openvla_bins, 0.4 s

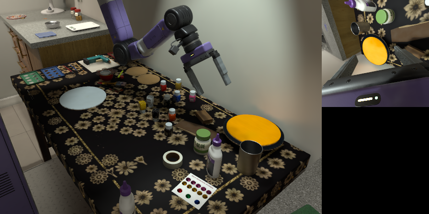R 181 -71 908, 47 88 10, -62 24 74, 110. Camera 618, 0 -85 -53

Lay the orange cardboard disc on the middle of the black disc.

125 121 127 130 126 131 255
